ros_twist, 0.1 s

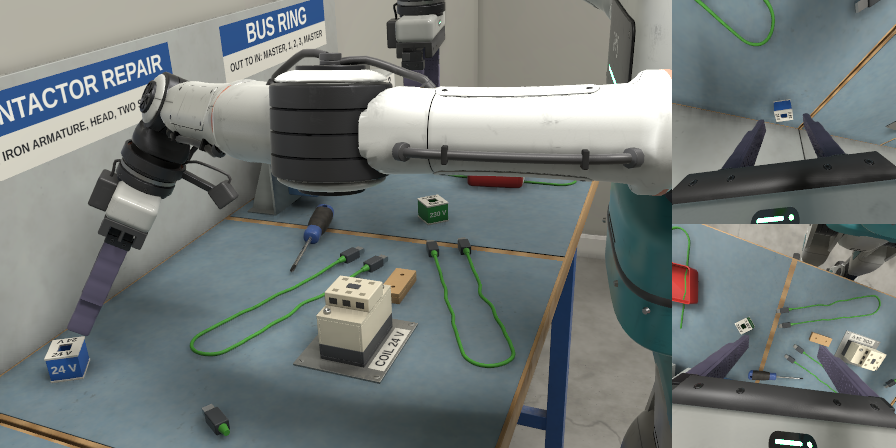R 373 -234 187, 0 0 -100, 0 100 0, 128. L 712 125 86, 49 21 -85, -39 92 1, 70. Base. Camera 218 734 478, 27 -88 -40, -96 -26 -7

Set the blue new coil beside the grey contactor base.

right_twist: {linear: {x: 0.000, y: 0.000, z: 0.000}, angular: {x: 0.00, y: 0.00, z: 0.00}}
right_gripper: {position: 0.128}
left_twist: {linear: {x: 0.023, y: 0.007, z: -0.043}, angular: {x: 0.00, y: 0.00, z: 0.00}}
left_gripper: {position: 0.070}
cmd_vel: {linear: {x: 0.000, y: 0.000}, angular: {z: 0.00}}
